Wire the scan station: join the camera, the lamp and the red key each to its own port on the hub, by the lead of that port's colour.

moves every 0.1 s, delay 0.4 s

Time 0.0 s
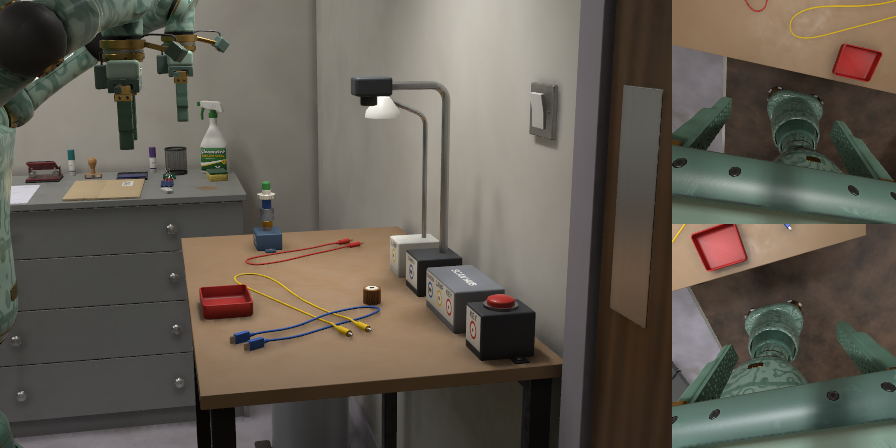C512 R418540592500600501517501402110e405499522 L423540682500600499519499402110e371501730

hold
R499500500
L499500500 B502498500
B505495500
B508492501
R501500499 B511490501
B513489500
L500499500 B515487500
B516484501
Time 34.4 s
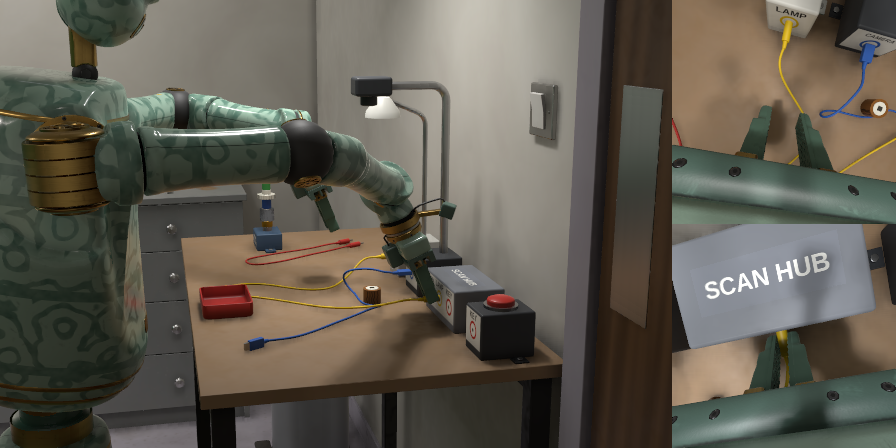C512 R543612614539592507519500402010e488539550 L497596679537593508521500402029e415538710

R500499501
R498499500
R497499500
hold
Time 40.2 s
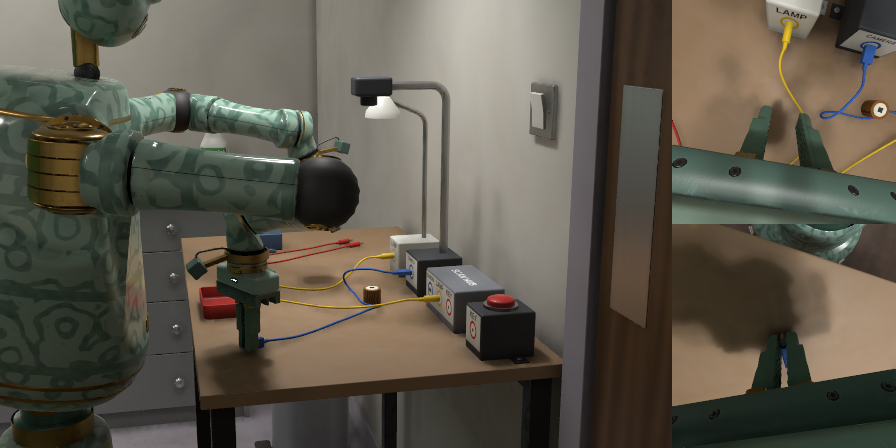C512 R465619579500600500434500575008e495545516 L498596679537593508521500402029e415537710

R512466509496465489500
R514473512497465489500
R516479514498464489500
R519485517500464488500
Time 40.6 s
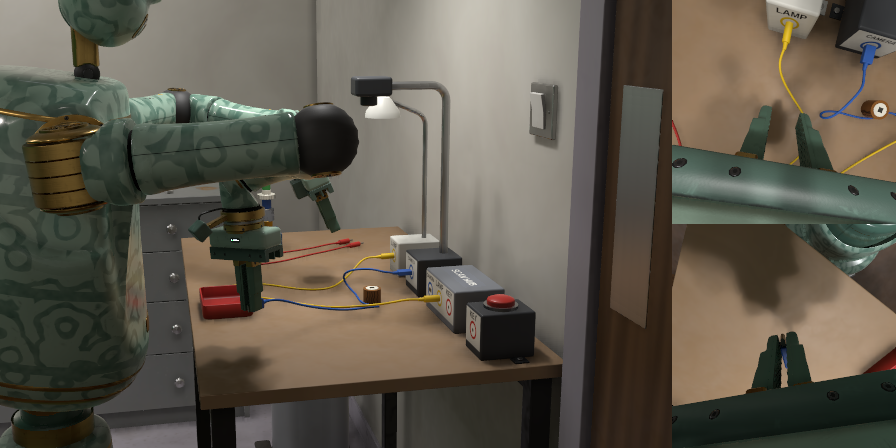C512 R468601581512599495410513542008e494526523 L498596679537593508521500402029e415537710

R522490519502464488500 L500499498499500500506
R524494521504464489500 L499496487496500498500
R525497523506464490500 L499492474492500497500
R525499523507464491500 L500489460487500495500
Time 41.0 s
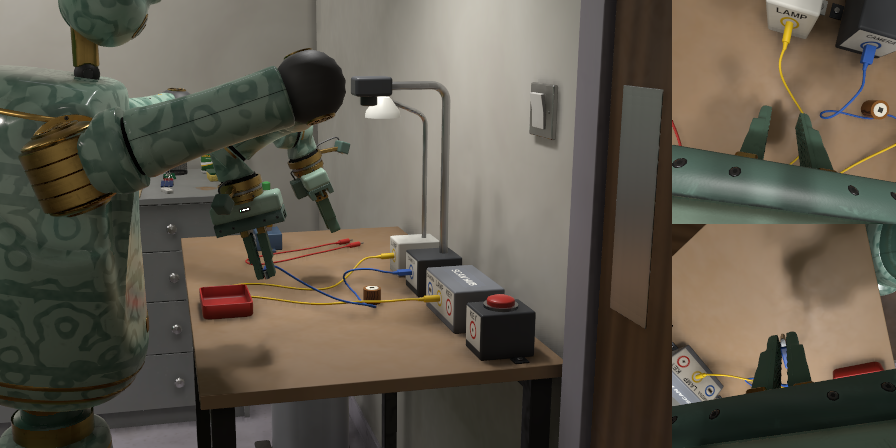C512 R474592586528596501404528497008e491514527 L498596679537593508521500402029e415537710

R526500523508464491500 L500486450483500494500
R525500524510464492500 L499486446482500493500
R525501524511464494500 L499486445481500493500e505500498
R524503522511464495500 L500490444481499493500
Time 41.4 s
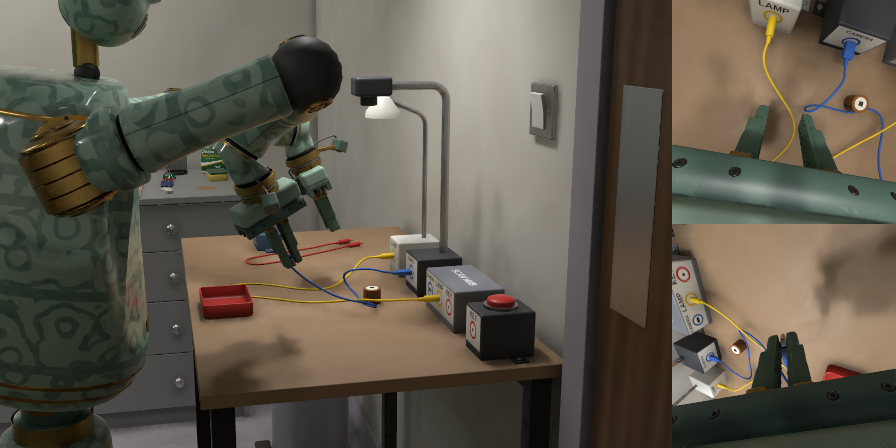C512 R484590596537590524424544451008e490510523 L497594671539592500521491403035e415537710

R522507520511465497500 L500493445482499494500
R517509516510471499500 L499499454484500495500
R514510513509477499500 L499503463487500495500
R512510511508480499500 L499506468489499496500
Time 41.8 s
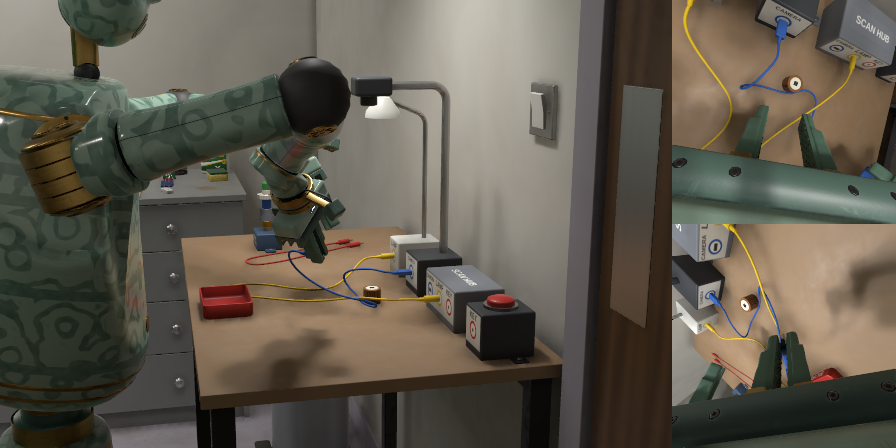C512 R495590606525581552465558427008e493517513 L497588648549584477519463409035e416538709

R511511510508481499500 L499506469489499496500
R510512508507481500500 L500507471490500496500
R506510506506485500500 L500505479493500497500
R502504503 L499502491496500499500
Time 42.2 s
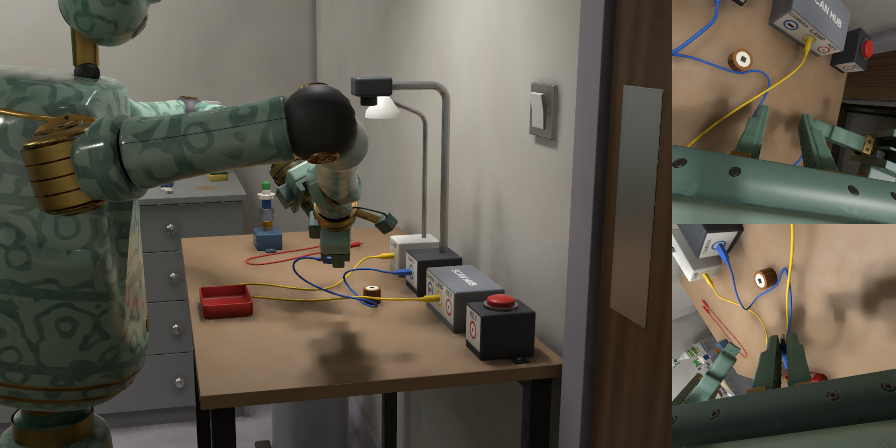C512 R503594612502573568497568427008e494524509 L497588630555574460517444419035e421542708

hold
L499500500
hold
hold
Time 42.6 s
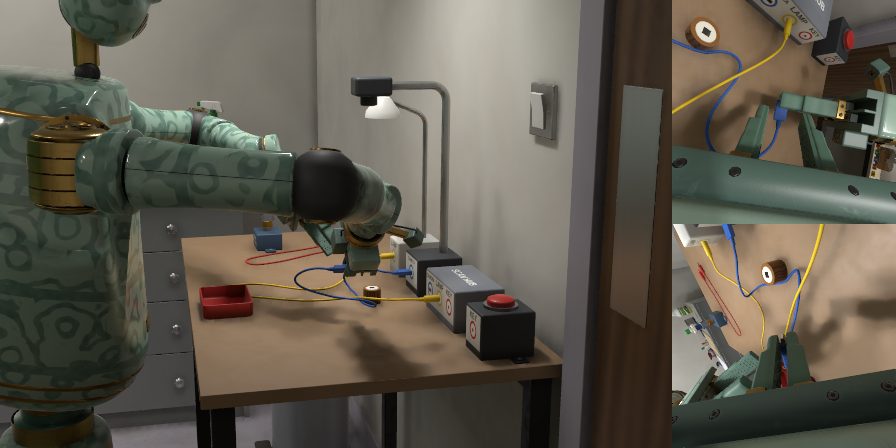C512 R506599615485567573513574434008e495543508 L497591619558566452515433427035e425548705

hold
L497508494500498501500
L496517488500497502500e512508493
L500519486500498502500e515509491
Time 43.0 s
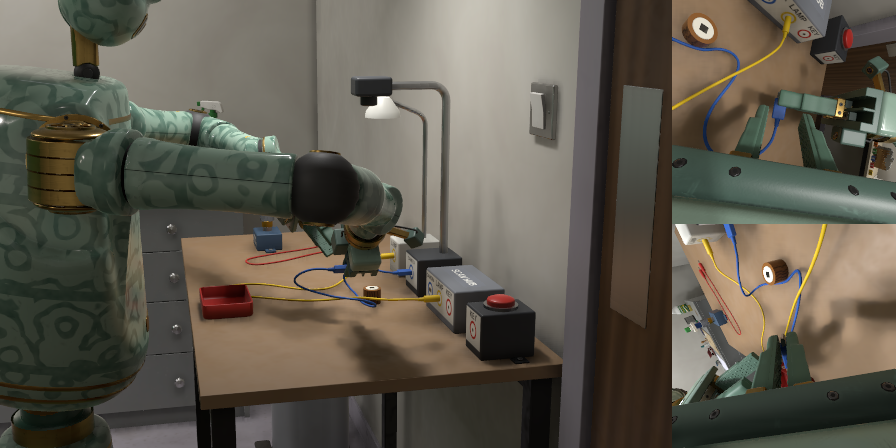C512 R506599615485567573514574435008e495544508 L497591619558565451515433427035e425548705

L505516487e514511490
L508514489500500501500
L508511492
L505506496
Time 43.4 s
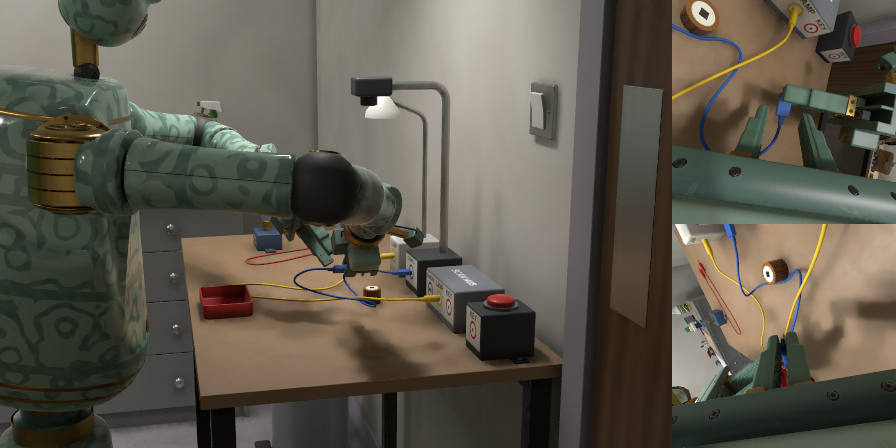C512 R506599615485567573514574435008e495544508 L497596615558567453518433428035e429551703

L501502499
hold
L499500500501500500465
hold
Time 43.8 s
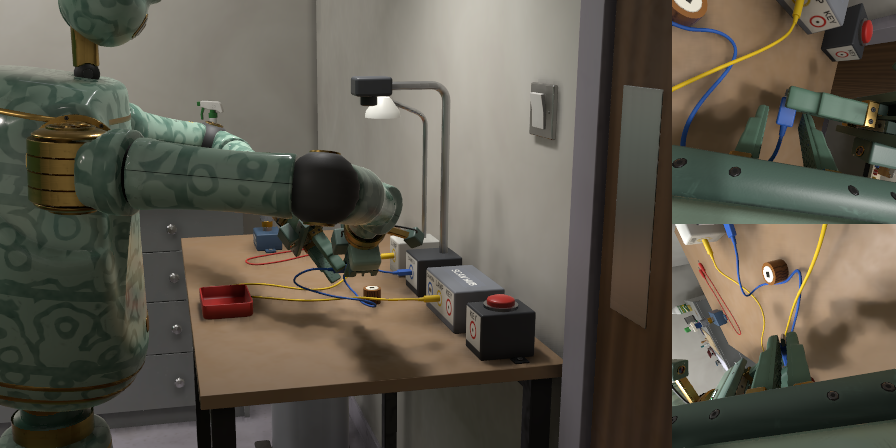C512 R506599615485567573514574435008e495544508 L500601612557567453519433428035e433554700

hold
L500500500
hold
hold
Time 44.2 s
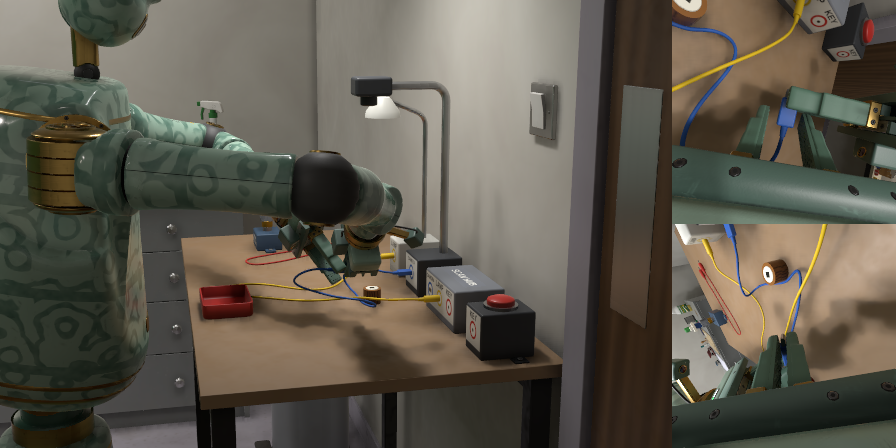C512 R506599615485567573514574435008e495544508 L500601612557567453519433428019e433555700

R499499499500500500522
hold
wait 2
R501496496
R502488488
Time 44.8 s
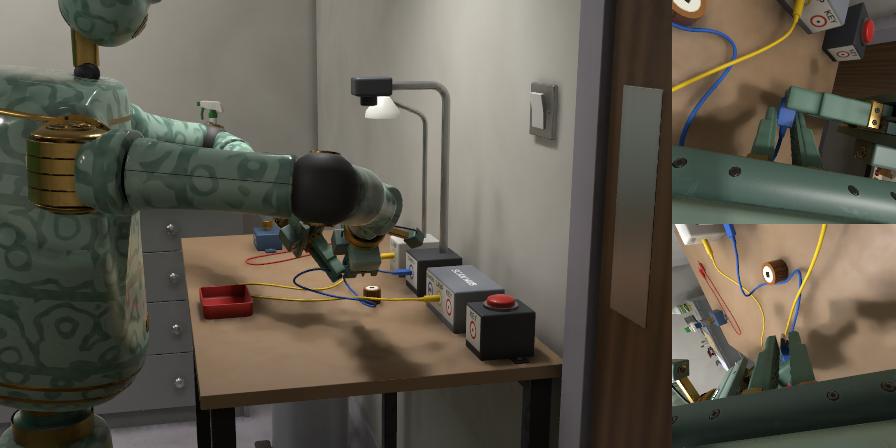C512 R506599615485567573514574435028e495544508 L500601612557568453519434428016e433555700

R505482477496502499500
R507481466489505497500
R507484461481509494500 L504500502503500500500
R507489461475512492500 L513503507510500502500
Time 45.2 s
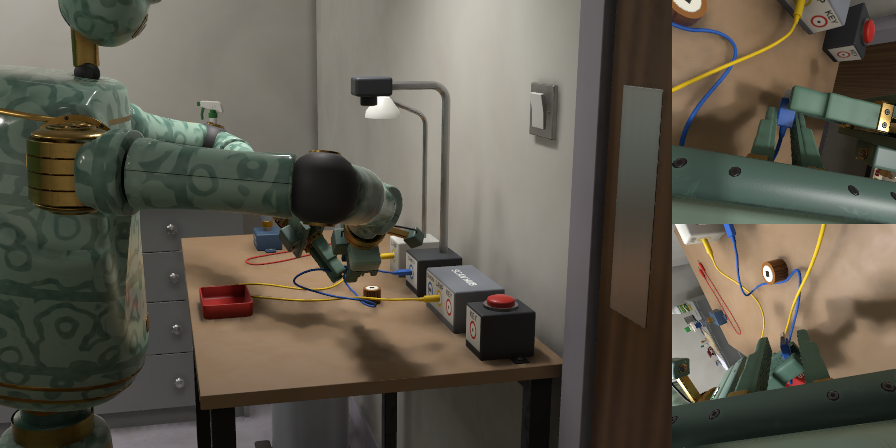C512 R506598615485567573514574435030e495543508 L500601612557568453519434428016e433555700

R509493461471514492500e490438514 L524506512519500504500
R509496463470514493500e488447523 L533508517527501505500
R508497468474512494500e489460526 L537509518530501506500
R506498476480509496500 L537510519529501505500
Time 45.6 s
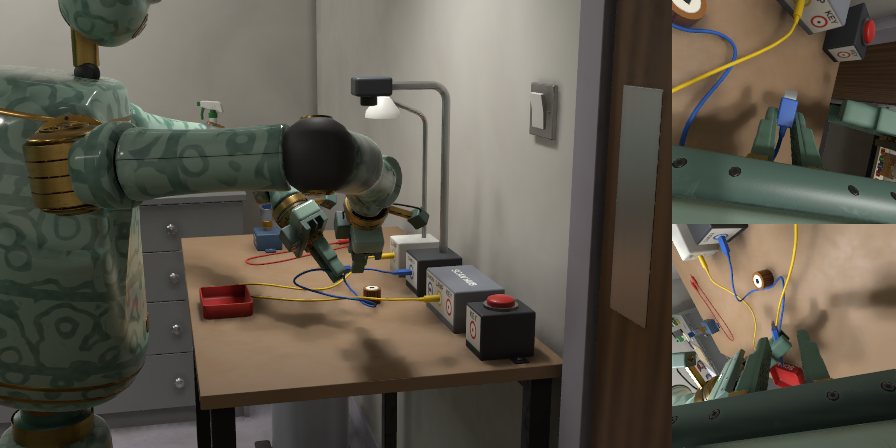C512 R509590600496580560510560420030e493523501 L501602612557569455519436425016e436553698

R504497485487505497500 L536510517526501504500
L531513513521501503500
L526514509515500502500
R499500500 L520514506509500501500
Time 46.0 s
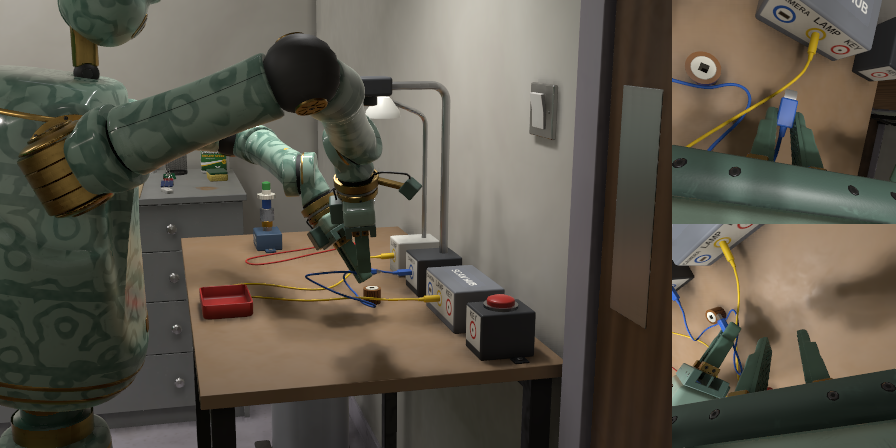C512 R512589587511595528499528404030e489508508 L514606618551584480522465409016e448547689

L512511504504500500500
L505505502
hold
hold
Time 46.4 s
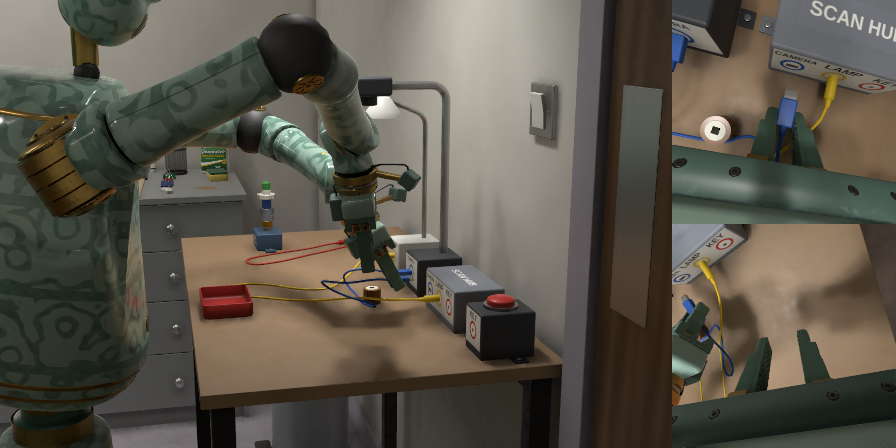C512 R514588583515598517495517402030e487504511 L527612624546589507521496402016e459544676

hold
hold
L501502500
L503505500501501500500
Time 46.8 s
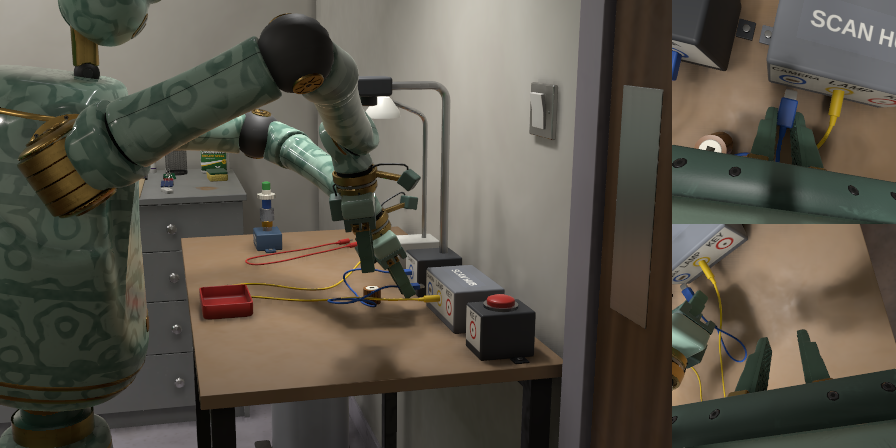C512 R513588583515598516495517402030e487504511 L531615625546588510521500402016e461546673

L505504501
L507501502500500500500
L509499502
L509499501
L510498501
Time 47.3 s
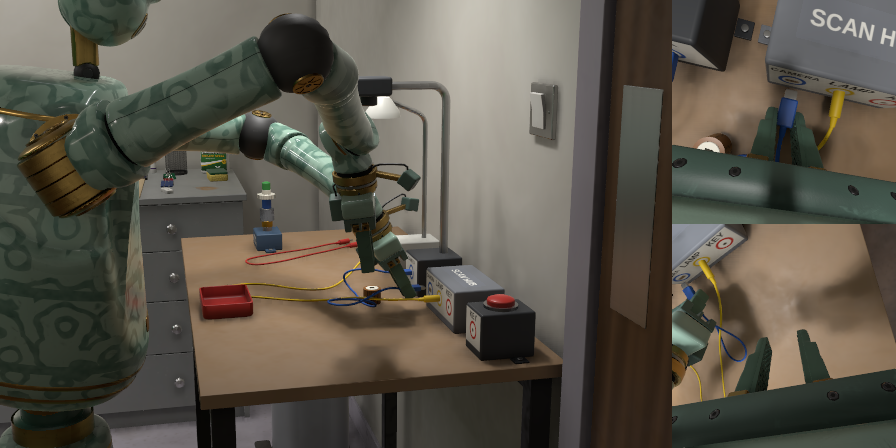C512 R513588583515598516495517402030e487504511 L532616625546588510520501402016e461547672

L510498502
L510498502
hold
hold
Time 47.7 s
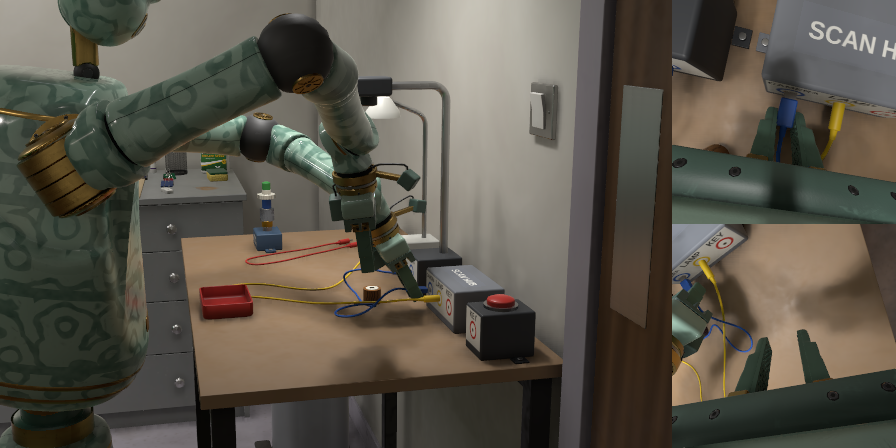C512 R513588583515598516495517402030e487504511 L535616626545589510521501402016e462548670

hold
L504498501
L502498500
L500498500
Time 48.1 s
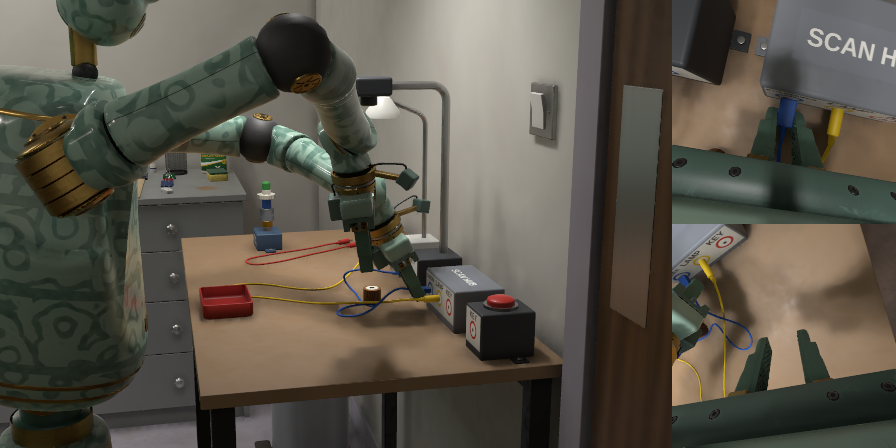C512 R513588583515597516495517402030e487504511 L536616626544589510521500402016e462548669

L498498499
hold
hold
hold
L499498499
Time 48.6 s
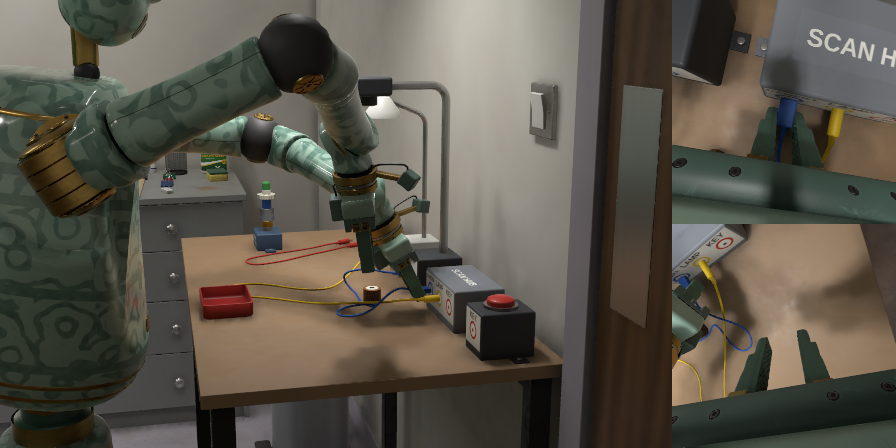C512 R513588583515598516495517402030e488504511 L536616626545589510521500402016e462548670

L500498499500500500517
hold
L500498500
hold
R500499499 L499497500
